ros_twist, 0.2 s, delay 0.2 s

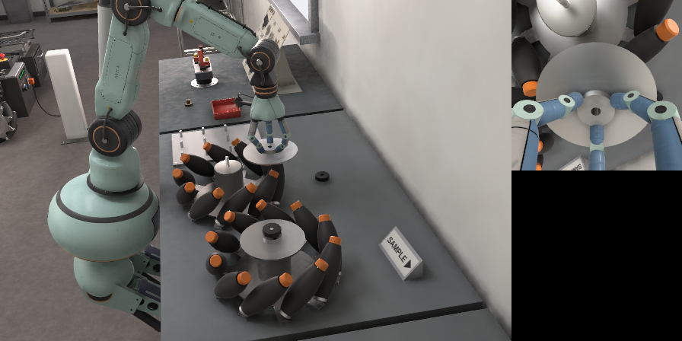R 390 -121 180, 0 -1 -100, 91 41 0, 37, tips 0 -26 146, 22 13 146, -23 14 146. Base. Camera 290 -1462 895, 4 86 -51, 99 -8 -7

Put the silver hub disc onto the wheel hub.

twist: {linear: {x: -0.206, y: 0.062, z: -0.013}, angular: {x: 0.00, y: 0.00, z: 0.00}}
gripper: {position: 0.022}
thumb: {thumb_x: 0.000, thumb_y: 0.000, thumb_z: 0.000}
index: {index_x: 0.000, index_y: 0.000, index_z: 0.000}
middle: {middle_x: 0.000, middle_y: 0.000, middle_z: 0.000}
cmd_vel: {linear: {x: 0.000, y: 0.000}, angular: {z: 0.00}}
